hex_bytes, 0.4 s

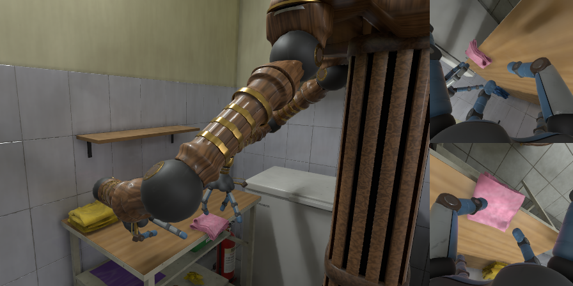R 13 503 1088, -17 99 -2, -70 -14 -70, 80, tips 0 -50 179, 146 0 157, 0 50 179, -146 0 157. L -206 482 895, 41 71 58, -41 71 -58, 40, tips 0 29 179, 145 0 159, 0 -30 179, -146 0 158. Base. Camera 592, 0 17 98, 100 -3 0

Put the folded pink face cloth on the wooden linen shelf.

8B87CB7CB6DD6DEA9B976800800800800800800800800800800800800800800800800800800CB7800800800800800800800800800800800800800800800
